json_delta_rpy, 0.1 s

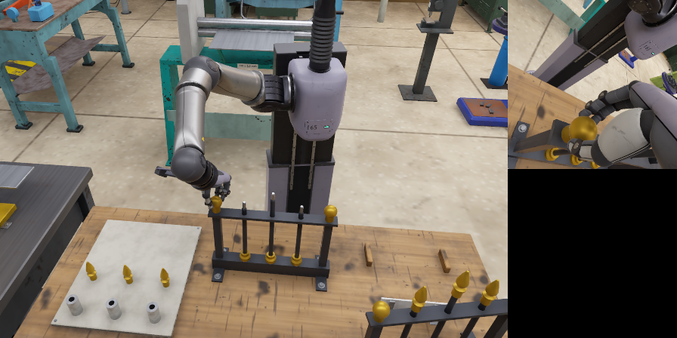R 433 -317 232, 1 -1 -100, -82 57 -1, 24, tips 12 19 104, 20 54 106, 5 56 105, -8 36 47. Base. Camera 1178 -276 906, -79 6 -61, 7 100 0

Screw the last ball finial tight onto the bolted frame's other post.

{"arm": {"position": {"x": 0.4, "y": -0.1, "z": -0.1}, "rotation": {"roll": 0.1, "pitch": -0.1, "yaw": -11.6}, "grip": 0.11}}
